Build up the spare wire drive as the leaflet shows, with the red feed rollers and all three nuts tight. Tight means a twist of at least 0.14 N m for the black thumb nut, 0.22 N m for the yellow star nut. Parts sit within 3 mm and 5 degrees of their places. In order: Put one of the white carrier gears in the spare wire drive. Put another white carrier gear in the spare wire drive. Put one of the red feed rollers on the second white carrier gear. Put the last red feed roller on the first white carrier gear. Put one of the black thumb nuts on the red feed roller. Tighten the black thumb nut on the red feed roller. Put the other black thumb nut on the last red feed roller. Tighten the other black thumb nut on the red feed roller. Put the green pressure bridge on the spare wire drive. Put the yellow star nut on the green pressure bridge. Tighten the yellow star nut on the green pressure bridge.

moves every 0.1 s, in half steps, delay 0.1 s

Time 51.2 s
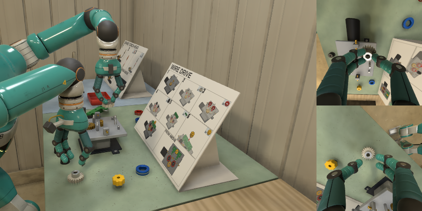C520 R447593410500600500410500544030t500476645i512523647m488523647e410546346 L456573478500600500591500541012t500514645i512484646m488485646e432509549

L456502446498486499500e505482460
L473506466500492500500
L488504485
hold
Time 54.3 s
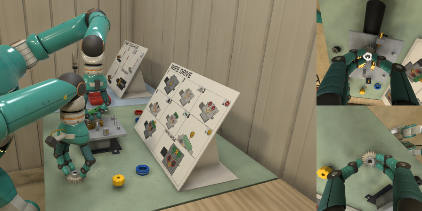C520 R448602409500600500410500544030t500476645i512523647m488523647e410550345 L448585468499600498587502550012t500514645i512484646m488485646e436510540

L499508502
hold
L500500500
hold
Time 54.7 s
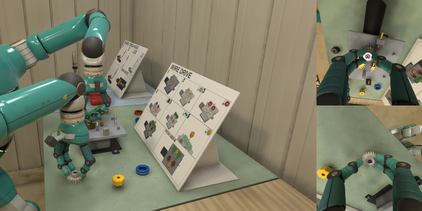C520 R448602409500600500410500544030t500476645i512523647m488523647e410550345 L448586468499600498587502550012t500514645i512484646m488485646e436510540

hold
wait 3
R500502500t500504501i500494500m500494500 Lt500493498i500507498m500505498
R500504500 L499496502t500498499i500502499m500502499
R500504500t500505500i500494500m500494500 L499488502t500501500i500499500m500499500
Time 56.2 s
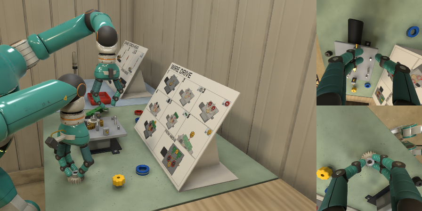C520 R448603409500600500410500544013t500484646i512514647m488514647e409551345 L458579485499600498587502550027t500522646i512478647m488478647e431511553

R500492500i500491497m500491497 L554522597e475516550
R501480503500498500500i500491497 L554524597
R502468510500494500500t500511496 L552526596
R505454530500486500500 L551526598
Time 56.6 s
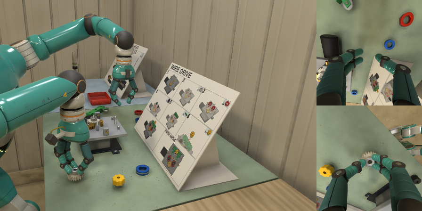C520 R448600409500600500409500542012t500484645i512514647m488513647e410549345 L470584507499600498587502550028t500523646i512478647m488478647e426515564

R509442552500478500500 L552526596503500499500
R512434573500472500500 L552526596
R514430588499466502500e551452576 L552526596e492514516
R513430597500464500500e547438584 L552526596e497514510
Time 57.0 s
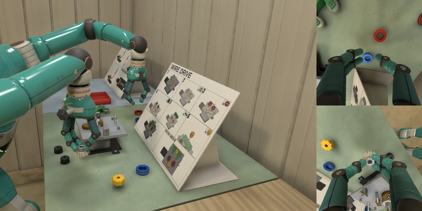C520 R450586422500600500403500525012t500484645i512514647m488513647e417545354 L482589528499600499587501550028t500523646i512478647m488478647e423521571

R514436599500466500500e538438589 L552526596e502518505
R514452595500468500500e530446587 L552526596
R513468585500472500500e523464579 L551524593
R509490565500480500500 L549520588
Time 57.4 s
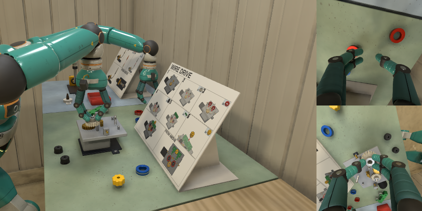C520 R453574444500600500400500500012t500484645i512514647m488513647e426532374 L493595549499600499587501550028t500523646i512478647m488478647e424525572

R506504541501486498500 L545514579
R503506520 L533508558
L522504536
L511502519
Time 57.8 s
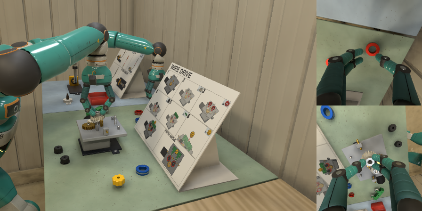C520 R455574452500600500400500491012t500484645i512514647m488513647e429531383 L502598565499600499587501550028t500523646i512478647m488478647e429530569

hold
hold
hold
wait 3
R500502500501498503500 L500502500t500508500i500492500m500492500
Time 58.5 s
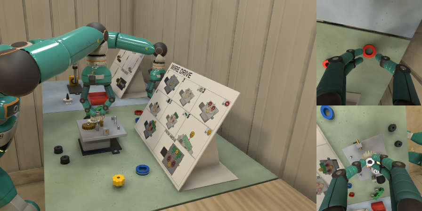C520 R455574452500600500400500491012t500484645i512514647m488513647e429531383 L503598566500600500587500550028t500523646i512478647m488478647e429531568

R500506500501496503500 L502506501t500510500i500490500m500490500
R500510500501496503500 L502508501
R498510499501496503500 L500510500
R498510499 L500510500
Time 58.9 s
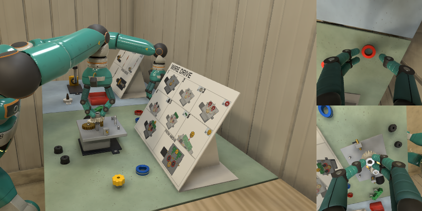C520 R455576452498600501401498489012t500484645i512514647m488513647e429532383 L503599566500600500587500550046t500532646i512469647m488469647e430532568

R500510500 L500510500
R500510500 L500508500
R499510502 L500510500
R499510502 L500510500
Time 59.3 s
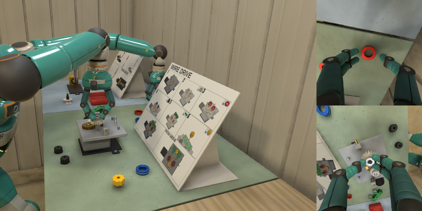C520 R454578452498600501401498488012t500484645i512514647m488513647e429533383 L503601566500600500587500550048t500533646i512468647m488468647e430533568

R500510500 L501510498
R500510500 L500510500
R500512500 L500510500
R500512500 L500506500
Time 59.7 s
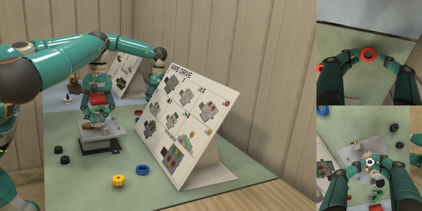C520 R454580452498600501401498488012t500484645i512514647m488513647e429534383 L503604566500600500587500550048t500533646i512468647m488468647e430534568

R500510500 L500502500
R500508500
R499510502
R499510502
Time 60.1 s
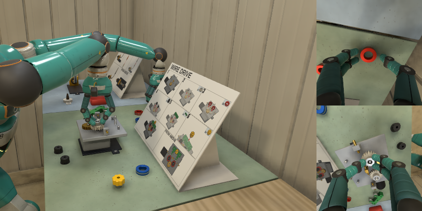C520 R454582452498600501401498488012t500484645i512514647m488513647e430536382 L503604566500600500587500550048t500533646i512468647m488468647e430534568

R500510500
R500510500 L500500500
R500510500
R500508500
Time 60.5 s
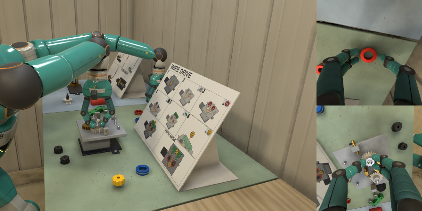C520 R454585452498600501401498488012t500484645i512514647m488513647e430537382 L503604566500600500587500550048t500533646i512468647m488468647e430534568

hold
R500504500
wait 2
Rt500505498i500495498m500496498 L500504500t500495500i500505500m500505500
R500500500t500500501i500499500m500499500 L500508500
R500492500t500498500i500502500m500501500 Lt500495500i500505500m500505500
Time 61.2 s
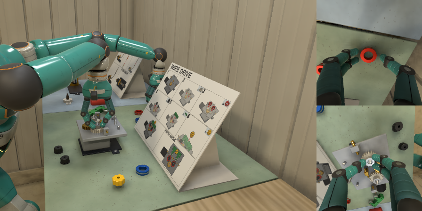C520 R454585452498600501401498488012t500484645i512514647m488513647e430538382 L503604566500600500587500550046t500532646i512469647m488469647e430534568

R501484498t500497500i500503500m500503500 Lt500495500i500505500m500505500
R500470491500502500500t500497499i500504500m500504500 Lt500495500i500505500m500505500
R498460479498506499500t500494500i500507500m500508500 Lt500495500i500505500m500505500
R493460447498514499500t500496500m500506500e482472455 Lt500499500i500501500m500502500
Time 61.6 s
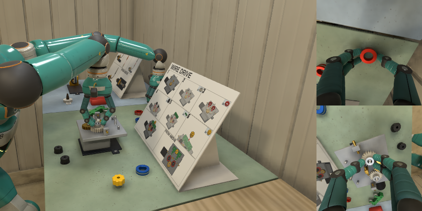C520 R454582451498600501401498489018t500481646i512517647m488516647e429536382 L503605566500600500587500550034t500526646i512475647m488475647e430535568

R492466419498522499500e472478427 Lt500495499i500503499m500503499
R488472404500524500500e464486417 Lt500491497i500507498m500506498
R487474402500524500500e459486418 Lt500488496i500509497m500508497
R487476399498524499500 L500498500
